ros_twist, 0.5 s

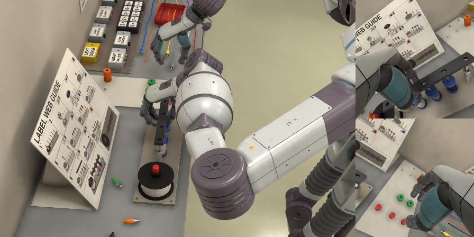R 563 -264 1006, 0 1 -100, 100 -1 0, 47, tips 22 25 153, 33 91 154, 9 92 155. L 565 29 994, 0 -3 -100, -100 1 0, 20, tips 22 -37 153, 30 -78 154, 6 -78 155. Base. Camera 438 1240 2088, 5 -74 -67, -100 -8 2

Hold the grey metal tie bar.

right_twist: {linear: {x: 0.000, y: 0.000, z: 0.000}, angular: {x: 0.00, y: 0.00, z: 0.00}}
right_gripper: {position: 0.047}
right_thumb: {thumb_x: 0.000, thumb_y: 0.000, thumb_z: 0.000}
right_index: {index_x: 0.000, index_y: 0.000, index_z: 0.000}
right_middle: {middle_x: 0.000, middle_y: 0.000, middle_z: 0.000}
left_twist: {linear: {x: 0.000, y: -0.001, z: 0.033}, angular: {x: 0.00, y: 0.00, z: 0.00}}
left_gripper: {position: 0.005}
left_thumb: {thumb_x: 0.000, thumb_y: 0.000, thumb_z: 0.000}
left_index: {index_x: 0.000, index_y: 0.000, index_z: 0.000}
left_middle: {middle_x: 0.000, middle_y: 0.000, middle_z: 0.000}
cmd_vel: {linear: {x: 0.000, y: 0.000}, angular: {z: 0.000}}
